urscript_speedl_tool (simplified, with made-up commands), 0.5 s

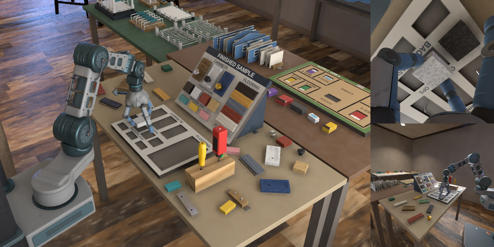R -220 1074 1542, 2 100 -2, 83 0 56, 46, tips 0 -32 157, 108 0 150, 0 33 157, -108 0 150. Base. Camera 1137, -1 58 82, 100 1 0

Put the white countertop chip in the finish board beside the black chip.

speedl(in_tool([-0.002, 0.000, 0.022, 0.09, 0.08, 0.02]), a=5)
rq_move(204)
set_thumb([0.000, 0.000, 0.000])
set_index([0.000, 0.000, 0.000])
set_middle([0.000, 0.000, 0.000])
set_ring([0.000, 0.000, 0.000])
set_base([0.000, 0.000, 0.000])
